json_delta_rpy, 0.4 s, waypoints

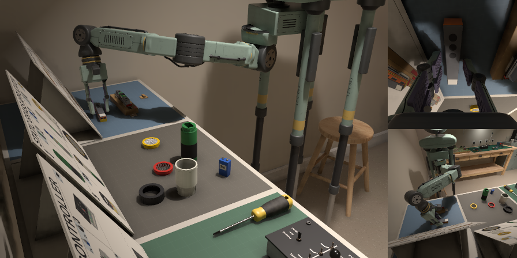R 827 -11 877, -1 34 -94, -100 -4 0, 36. Camera 939 1224 1404, -31 -83 -45, -94 35 0

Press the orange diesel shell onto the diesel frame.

{"arm": {"position": {"x": -0.1, "y": -0.1, "z": 0.2}, "grip": 0.00}}
